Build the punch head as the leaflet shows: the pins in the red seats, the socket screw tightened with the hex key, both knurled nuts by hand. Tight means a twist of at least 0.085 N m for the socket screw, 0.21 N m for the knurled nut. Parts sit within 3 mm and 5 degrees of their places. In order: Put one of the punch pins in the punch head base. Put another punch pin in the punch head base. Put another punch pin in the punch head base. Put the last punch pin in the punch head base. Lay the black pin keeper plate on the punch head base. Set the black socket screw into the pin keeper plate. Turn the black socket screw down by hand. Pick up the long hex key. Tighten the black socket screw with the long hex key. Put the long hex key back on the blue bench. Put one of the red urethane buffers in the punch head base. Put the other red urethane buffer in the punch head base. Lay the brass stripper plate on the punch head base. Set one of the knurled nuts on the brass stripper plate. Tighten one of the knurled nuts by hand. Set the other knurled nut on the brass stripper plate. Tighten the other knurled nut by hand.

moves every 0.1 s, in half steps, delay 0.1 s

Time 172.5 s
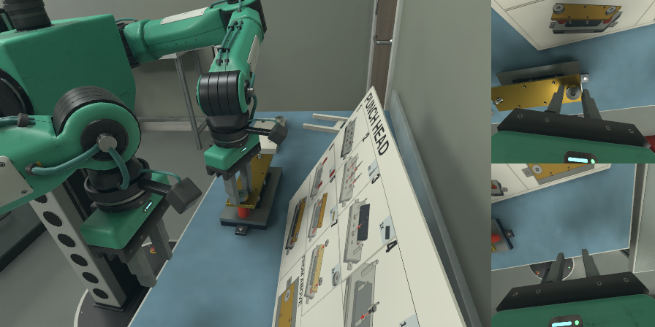C532 R459582318500600500473500404034e379535272 L486596369500600500452499412035e495526461

L499496502498384499500
L499496502498384499500e497486497
L497498503499388502500
L499498502499408502500
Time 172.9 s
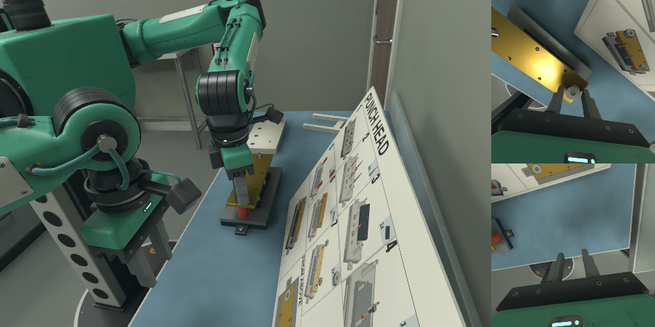C532 R459583318500600500473500404034e379535272 L486596368500600499534499406035e495524461

L500498503500434500482
L500498503500462500500
L497498503500490500500
L499498502498542499500e500502497
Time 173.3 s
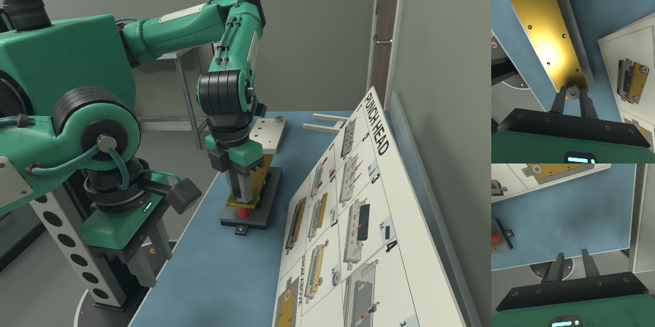C532 R459582318500600500473500404034e379535272 L486596369500600499569499428026e495523461

L499498502498590499500
L497498503500612500500e501512498
L497498503500616500500
L497498503500616500500
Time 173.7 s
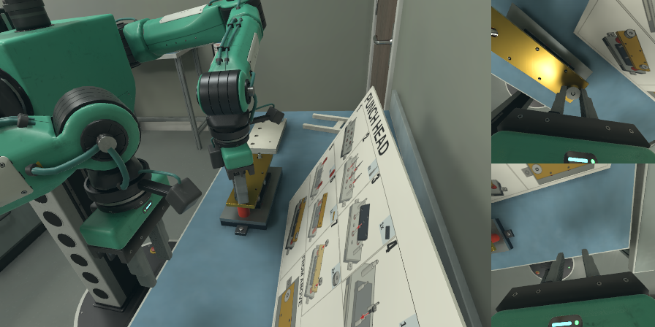C532 R459582318500600500473500404034e379535272 L486596369500600499513499401026e495524461

L497498503500618500500e501516496
L497498503500618500500
L497498503500618500500e500508497
L497498503500616500500
